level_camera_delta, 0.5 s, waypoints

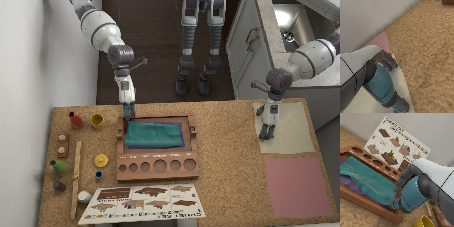R -139 1101 498, 3 96 -29, 6 -30 -95, 18, tips 21 38 153, 30 77 155, 6 77 154. L 479 1195 477, 0 100 -2, -2 2 100, 100, tips 21 2 153, 30 -118 154, 6 -118 155. Base. Camera 1214, 3 91 41, 100 -3 0

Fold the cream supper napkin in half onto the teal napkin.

R500500499500500500499t500500499i500501500 L486504501500500500500t501500500i500500500m500500500 B500500500
